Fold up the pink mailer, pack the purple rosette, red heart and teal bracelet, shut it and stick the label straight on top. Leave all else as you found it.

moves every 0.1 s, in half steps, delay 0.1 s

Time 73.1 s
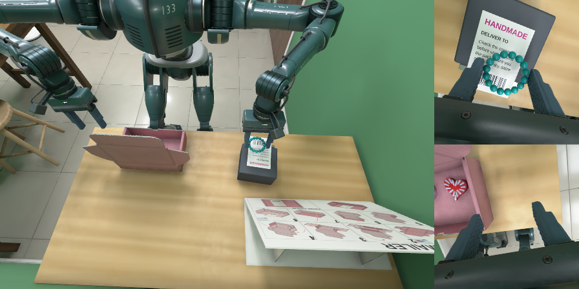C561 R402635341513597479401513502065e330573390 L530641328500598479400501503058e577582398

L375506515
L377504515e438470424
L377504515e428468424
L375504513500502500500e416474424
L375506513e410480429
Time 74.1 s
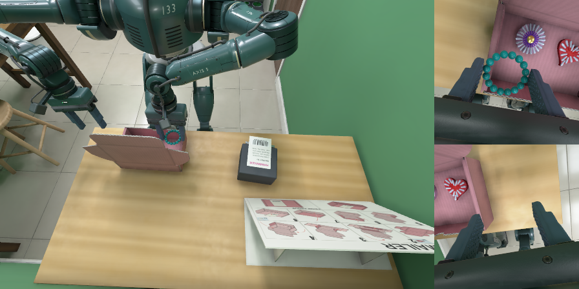C561 R402636341513597479401513502065e330574390 L461644336500598480400501504058e533570360

L429502509498502502500
L476500502
L500500498500500502500
L502500500
L502506500
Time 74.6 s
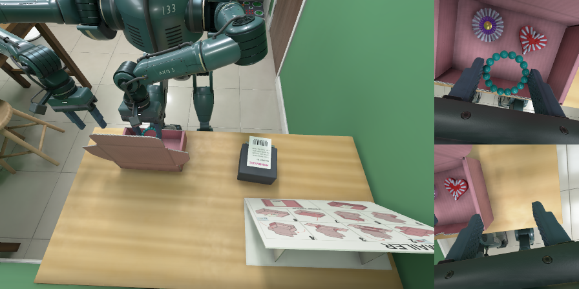C561 R402635341513597479401513502065e330574390 L445645338499598479400500505058e518570356

L502534500
L504566499
L502582500
L500578500
L500558500e491526493
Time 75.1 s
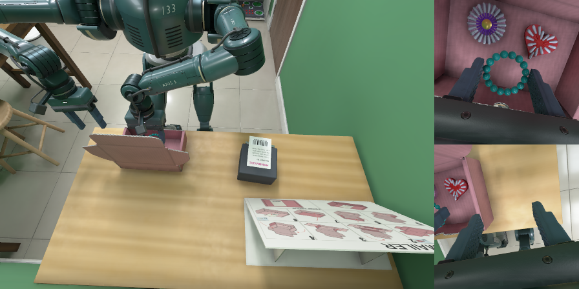C561 R402635341513597479401513502065e330574390 L445657338499598480400500505058e517577354

L502538500
L500518498
L500508500500500500511
hold
hold
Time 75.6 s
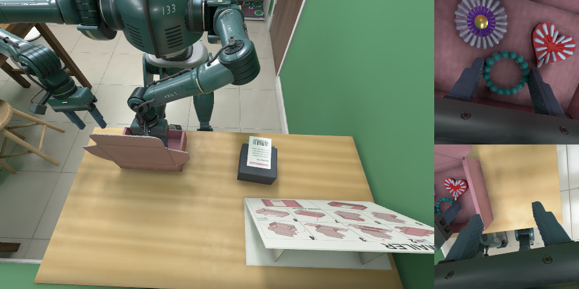C561 R402635341513597479401513502065e330574390 L445666338499598479400500505062e515582353

hold
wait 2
L500496500
L500470500
L500440500
L500414500
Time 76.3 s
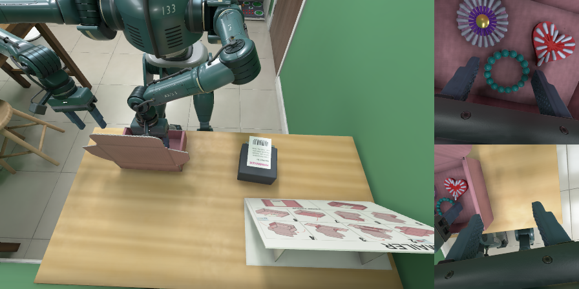C561 R402635341513597479401513502065e330574390 L446664338499598479400500505069e515580353

R497498494496494501494 L504402497500502500494e521444517
R482486460482466499500 L519406489494512503500
R469474426465438497500 L537418478489524506494
R464472412457426496494 L559434465483536507500
R471474415457426494500 L574444456477546510494
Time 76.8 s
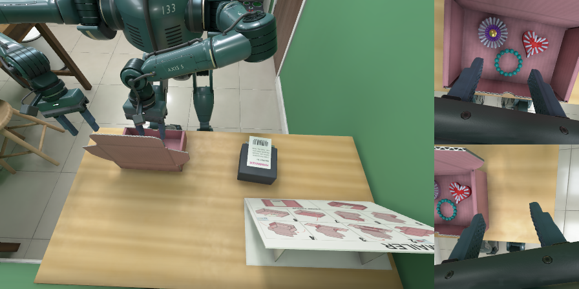C561 R399632333520593470404513476059e327577394 L450640335494597475401498514059e525568358

R482482424462430490494 L578452456477548510500
R495490430467432483500 L573454459479544509497e604514557
R506498434470432476500e507556477 L565458462481542509500e587518556
R515504439475434471500e517580455 L560462467481540509500
R518510445479436471500e537584438 L554466468481540511500
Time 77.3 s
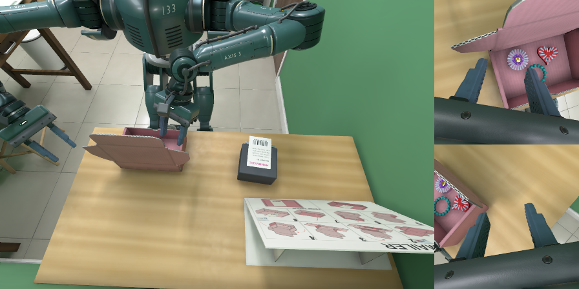C561 R395628312556575465441506419047e324588395 L469626324472589463416496554050e554571372

R519512453484442472500 L540474468484540513500
R518510459486446472500 L528480470486542516500
R515506465486454476500 L520482471487544518500
R507504481492474485500 L513484466485552524500e514574500
R501502494 L506486463485562533500e499600482
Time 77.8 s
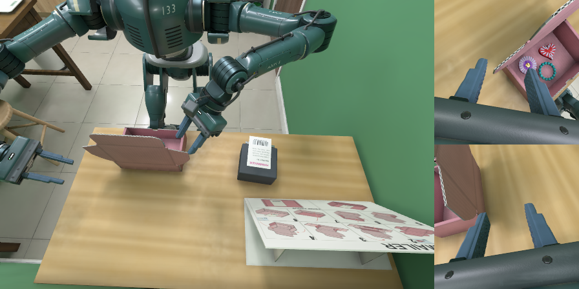C561 R400630299585552494492502400047e339604377 L479619315446577467443496582050e567581382

L504490463485568535500e475602467
L503490465483570537500e450586449
L500494472487560532500
L498496486493532519500
hold
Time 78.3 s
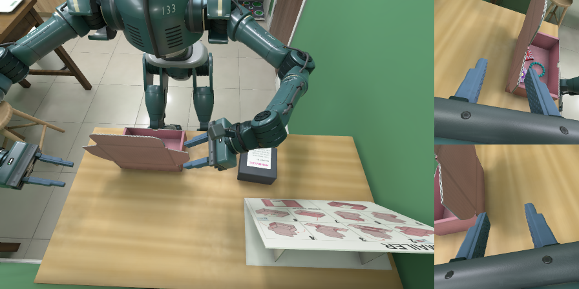C561 R400631298587550496495500400047e341605375 L481615306415552501501498600050e559604372

hold
hold
B497500500
B488500500
B478500500
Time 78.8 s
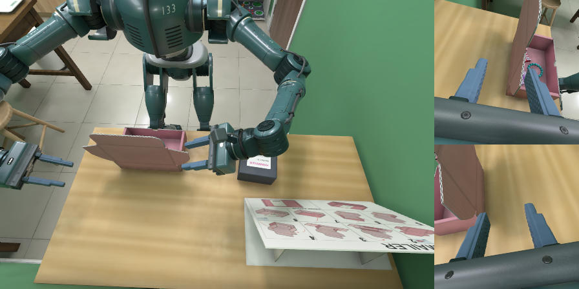C561 R400631299587550496495500400047e341605375 L481615306413550504505500600050e557605371

B476499500
B484499500
hold
L501504496
hold
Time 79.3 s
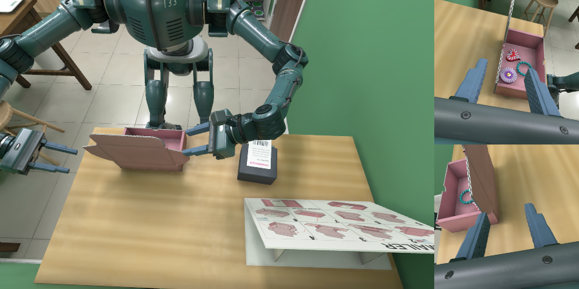C561 R400630308587550496495500400047e341605384 L481615315413550504504500600050e557604380

hold
hold
hold
R508502501 L470518501500500500480
R516504500 L439534501
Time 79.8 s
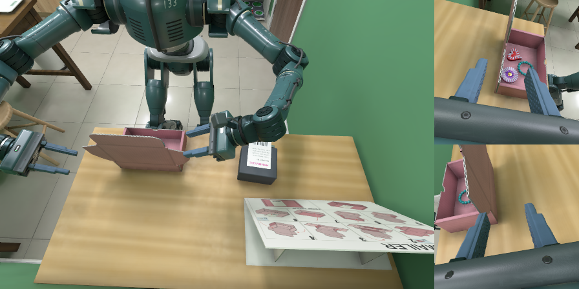C561 R400630307587550496495500400047e341605384 L480615314413550504504500600049e557604380

R518506499 L425542501500502500500
R520506501500502500500 L427540501
R520506501 L430542503e468514478
R518506499 L436538502500502500470
R518506499 L462524500
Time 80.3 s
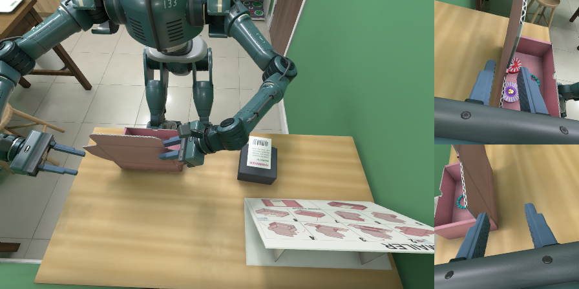C561 R406632307586550495494500400047e341606383 L460627315413550505506500600026e550610375

R516506500 L488510500
R510504500 L500504500
R505502505 L500506500
R506500527
R512500551
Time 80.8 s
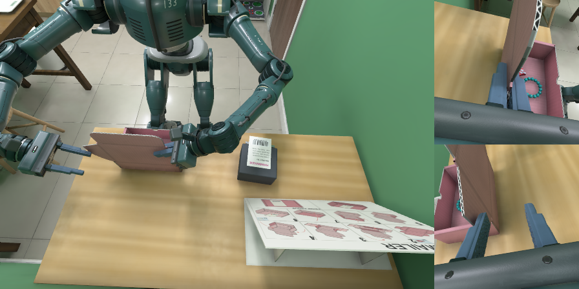C561 R409633308586550495494500400047e342607383 L457629315413550506506500600003e547611373

R528500554e465496536
R547500545500500500500
R561500531
R564502519500500500492
R560502507 L499508496
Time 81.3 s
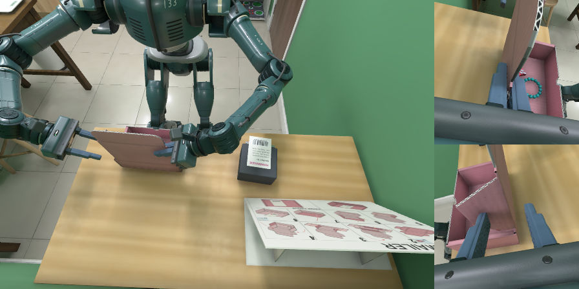C561 R419633320586550494493500400047e335607389 L457629315413549507507499600003e547611373

R552500496502500498475
R537500490
R525500488500500500469
R514500488
R506500489
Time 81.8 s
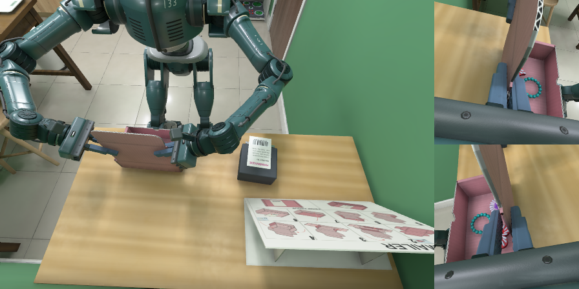C561 R429633319586550494493500400009e340608385 L457629315413549507508499600003e547611373

hold
R504502497 L498506498498498498527
R504506499e500494498 L498502498
R504510499 L504498499500498500500
L540500500
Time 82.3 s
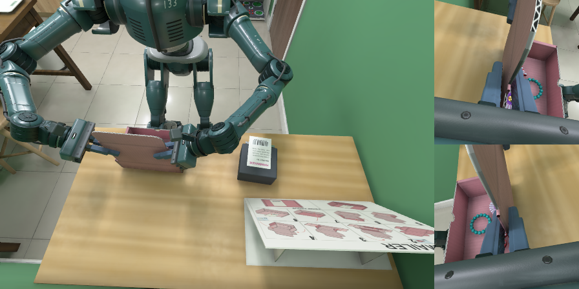C561 R430633318587549495494500400007e341607384 L457629315414550506507500600018e547611373

L577510500
L589520503e546500536
L580522510
L549514529
L513506545
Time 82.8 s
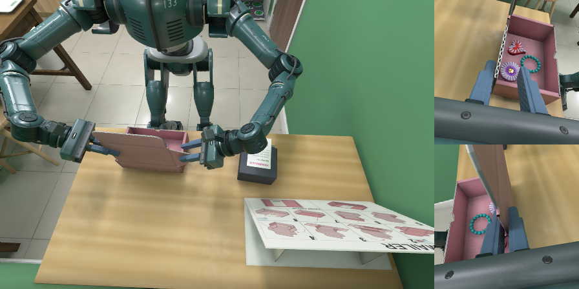C561 R430633318587549495494500400007e341607384 L476633317413550505506500600030e556612380

L481502549
L458502545500500500500
L439500538500494500500
L433500526502488500500
L434500506500482500500e492492489
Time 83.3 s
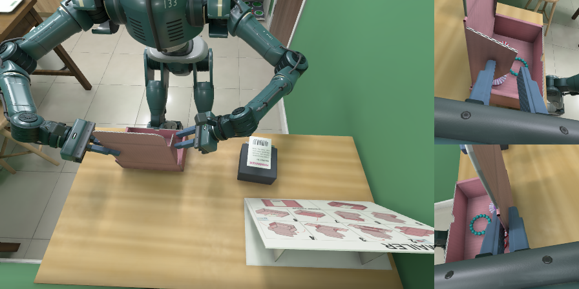C561 R430633318587549495495500400007e341607384 L469633328413550501501500600030e562613386

L436500490500480500500
L452500477500482502500
L469500470500486502500
L484500474500492500500
L491500481
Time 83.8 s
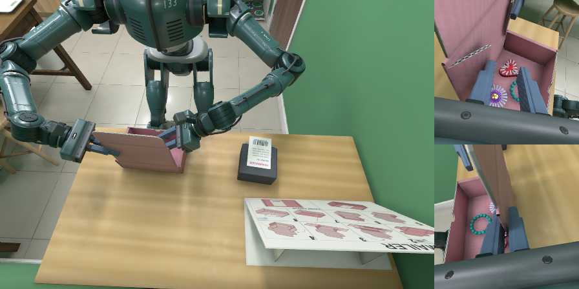C561 R430633318587549494493500400007e341607384 L456633324414550488486500599030e559612382

hold
hold
hold
L529474520500520500513
L554446538500538498500
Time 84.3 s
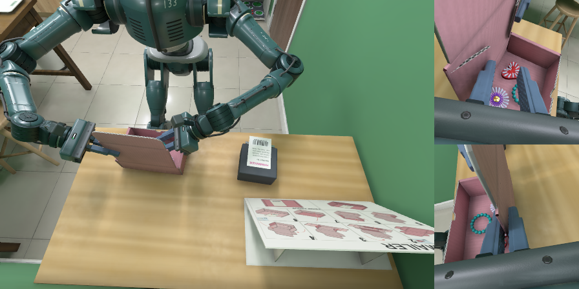C561 R430633318587549494493500400007e341607384 L456633323414550489487500599030e557612381

L543422528500530490500
L512406510500516484500e486438474
L492400501499506480500e475428467
L487402492499502478500e467428467
L478420473499500482500e447434459
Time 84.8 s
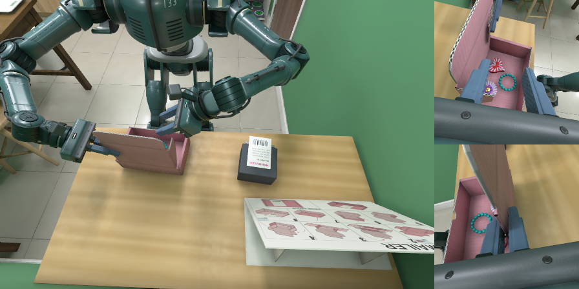C561 R430633318587549494493500400007e341607384 L462609327421561505506500600042e556600378

L469444454500500486500
L461468429500500490500
L453488414499500492500
L450504412499500494500
L452514424499500496500
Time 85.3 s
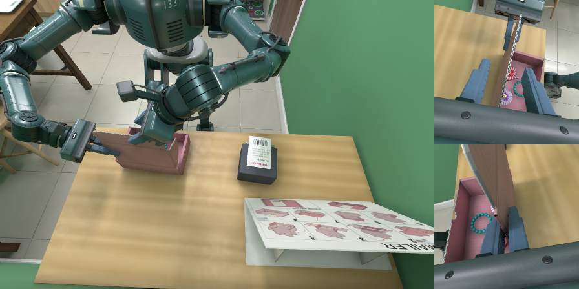C561 R430633318587549494493500400007e341607384 L452598311428569505507499600042e536587366

L461540459
L471562498498498498508e502526498
L484550531e542526508
L494526552
L500524551
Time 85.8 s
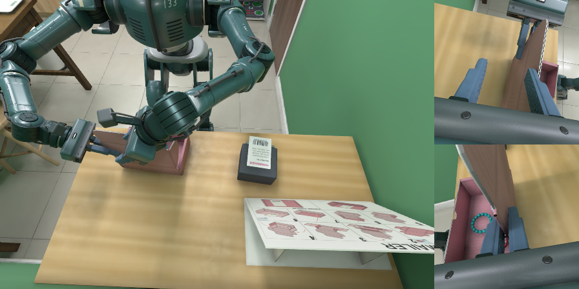C561 R430633318587549495494500400007e341607384 L444608308429571504506500600050e526589362

L498540541
L497554531
L497558523502502500492
L496554515
L499548508500500498480
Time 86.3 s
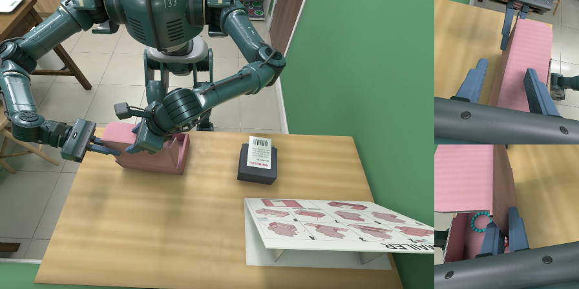C561 R430633318587549495494499400007e341607384 L444617317429570505506499600044e535596365

L502542502
L502532498
L502520498
L502514498500500498507
Le502496502
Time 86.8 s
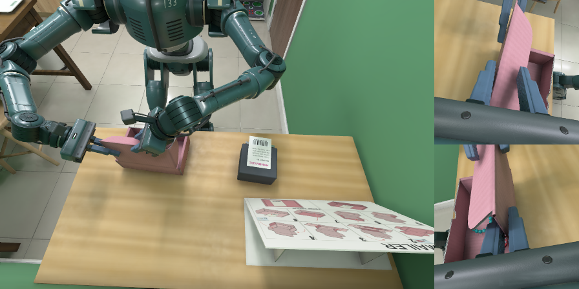C561 R430633318587549494494500400007e341607384 L444623318429570505506500600030e537599366

hold
hold
L502498498498500500514
L510470499
L525440502500498498500
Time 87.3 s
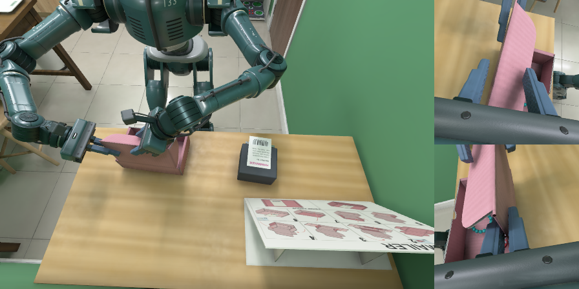C561 R430633318587549494494500400007e341607384 L444622319429570505507500600049e537599366

L549436517501488496500
Re500500498 L569452530501476496500e575470539
L596480532501456492500e598474562
Re500506500 L612506530504438489500e607480581
L603526527512434488500e587484578
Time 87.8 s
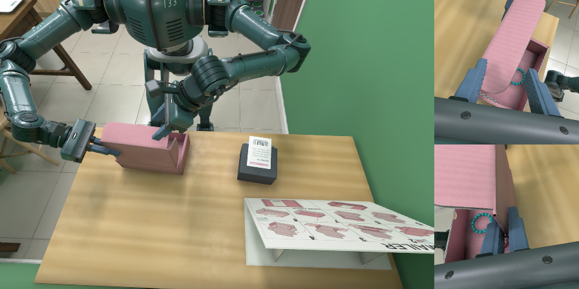C561 R430633318587549495494500400007e341607384 L463611325434574487480499598050e553591375

L583540526525436490500
L556558522540436494500
L534578521555436500500
L513592518565436504500
L498596516572436505500
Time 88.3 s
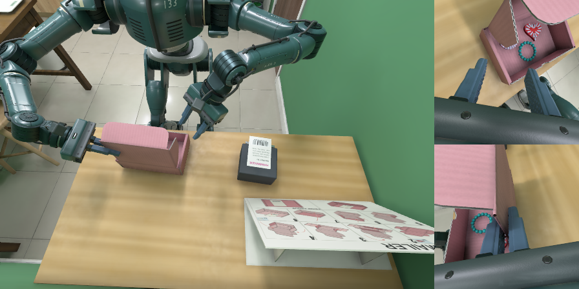C561 R430633318587549494494500400007e341608384 L480626331451585480428473564050e566591388

L493596517572438507500e482522476
L492588515566444508500
L495552509539466506500
L498518502514488502500
hold
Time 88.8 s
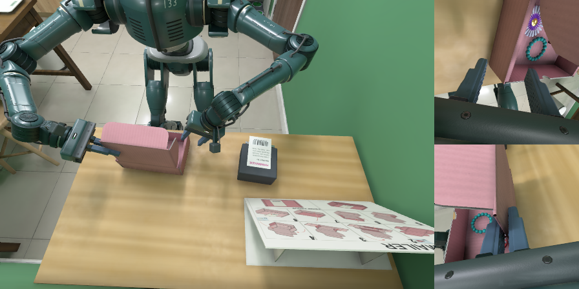C561 R430633318587549494494500400007e341607384 L479646335450586503414450505050e563597384

hold
L500522488498508498500
L499544478498514498500
L500550484
R496508499500502502510 L501544494
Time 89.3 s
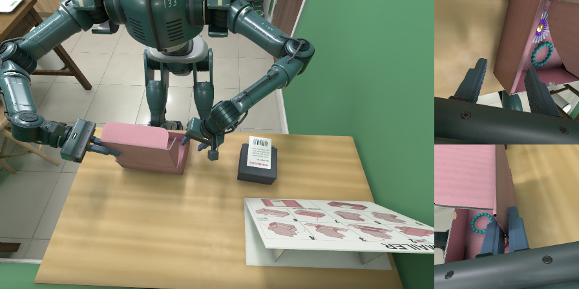C561 R430633318587549494494500400007e341607384 L479652332451587506414450510050e560599381

R500504500500508502509 L500534498
R501498504500512502524 L502538500
R495496509 L502538500501500496500
R486498514500504500528
R470502517 L502536500501500492507
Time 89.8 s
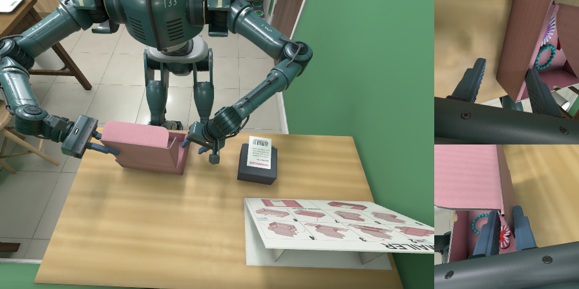C561 R430633320586550489488499401018e339607386 L479655332447585506416447511053e560602382

R454498519503500504540
R438478516504498516536
R434452506504500530500
R460426488506500538500e507424481
R495408468506500538500e541418451
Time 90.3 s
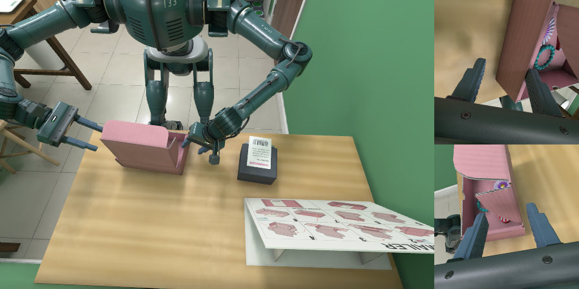C561 R416625324577562490487500401055e332601392 L479655332446584506417446512054e560603382

R524412460505500536500e564420440
R545432463505500532500 Le493500493
R574464465504500524500
R598490467503500518500
R611508469502500516500
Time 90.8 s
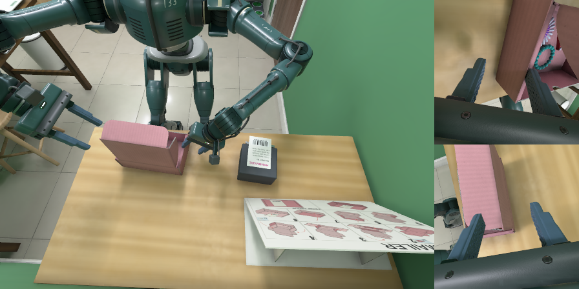C561 R428607316557582493488500401060e349581378 L479655332446584506417446512054e560602382

R605508472502500514500
R564504480501502508500
R521502491
R499502496500500500500
R499504496
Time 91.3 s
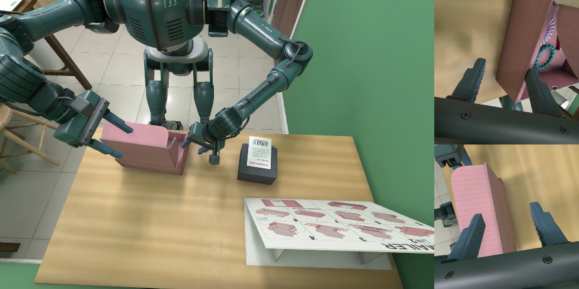C561 R445608312550587494487500401060e369578369 L479655332446584506417446512054e560602382

hold
R500504498
R501510510500502500500e483496509
R501520520e475498510
R502528528
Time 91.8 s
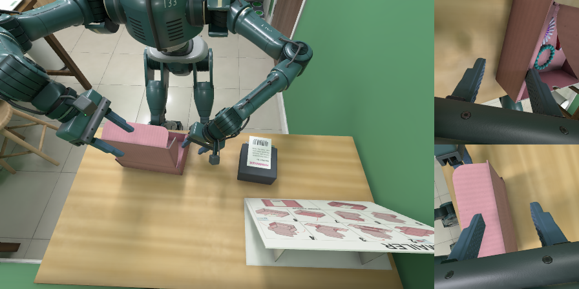C561 R446609314549587493487500401060e368577369 L479655332446584506417446512054e560602382

R504532530
R505538532
R504542530
R505544532
R505544536
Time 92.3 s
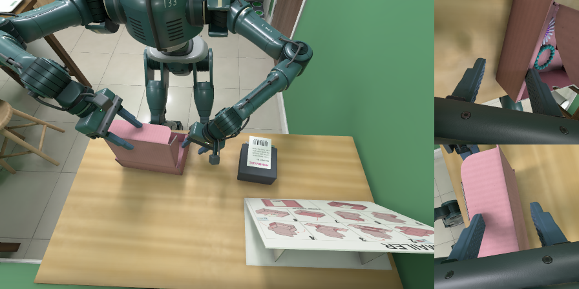C561 R447618323550587493486500401060e361580371 L479655332446584506417446512054e560602382

R506542538
R506540538500500500500e481506509
R505542534e481508509
R504544530e485512506
R504550526500500502500e490512503
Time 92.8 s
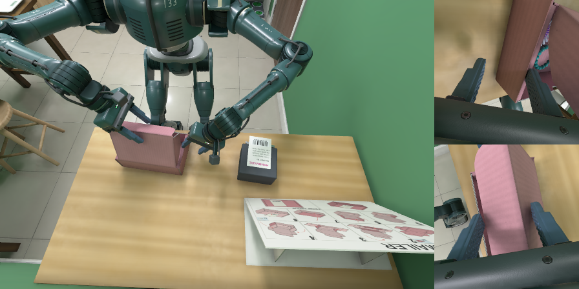C561 R448628333550586492486499401061e355584373 L479655332446584506417446512054e560602382

R503550520498500502500
R501544508492500501500
R500540498486500502500
R499532492486500504500
R499528494490500503500
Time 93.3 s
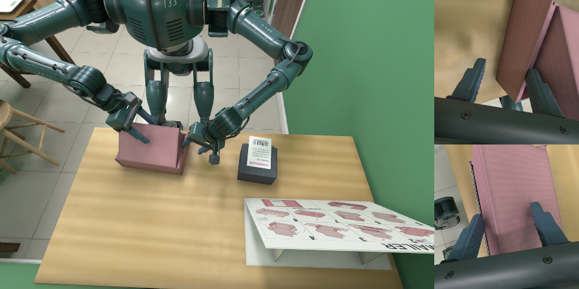C561 R449638337549586485486491401061e353586375 L479655332446584506417446512054e560602382

R499526496484500504500
R500530500479500505500
R501532504474500504500
R501532508476500504525e500502500
R501530510492500501500e500502500
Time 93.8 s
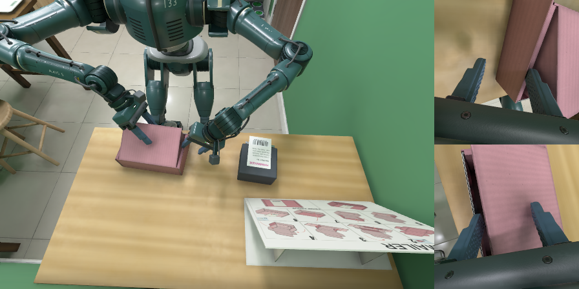C561 R449645339547582468487471405062e352587375 L479655332446584506417446512054e560602382

R501524510510500500500
R501518510524500498500
R504512512534500497500
R503512510536500497500
R503514508532500495500 L502534502
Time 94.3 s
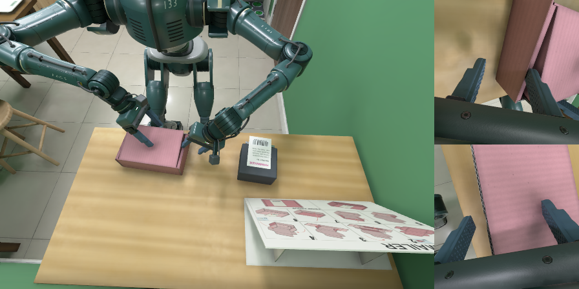C561 R449648342548585480486485402087e352588375 L479655332446584506417446512054e560602382

R503518504524500496500 L502522500
R502524502518500499500 L500508500500500490500
R502522500 L500492500
R500516500 L500480500
L498480500
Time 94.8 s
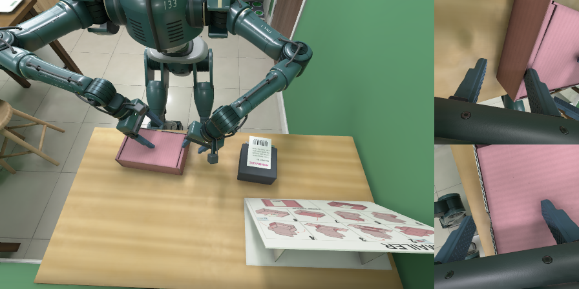C561 R449650343550586491486498401086e353591374 L479653332450586506414450512051e560601381

Le500490500
hold
R502516500
hold
hold
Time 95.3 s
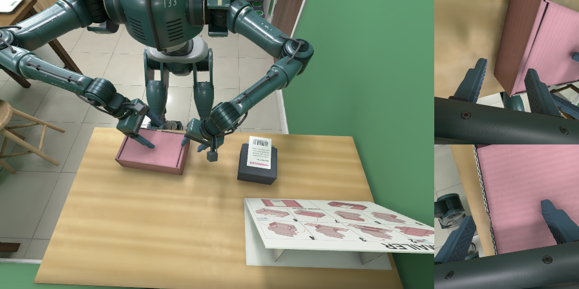C561 R449650343550586491486498401086e353591374 L479651332450587506414450512051e560599381

L501502496
hold
hold
hold
R500486500506500501460 L508462501502498502490
R500456498508506501460 L523426503505490505500
